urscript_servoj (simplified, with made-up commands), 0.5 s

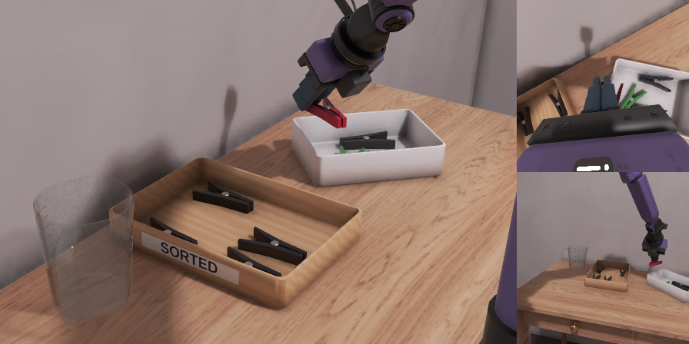R joints -31 51 81 61 -94 -21 -112, 699 -68 120, 64 14 -76, 21 -98 0, 6. Camera -218 445 542, 80 -38 -46, -42 -91 2
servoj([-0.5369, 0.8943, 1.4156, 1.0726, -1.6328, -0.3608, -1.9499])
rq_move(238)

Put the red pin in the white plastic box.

servoj([-0.2474, 0.5099, 1.5326, 0.8972, -1.6051, -0.0973, -1.6574])
rq_move(244)
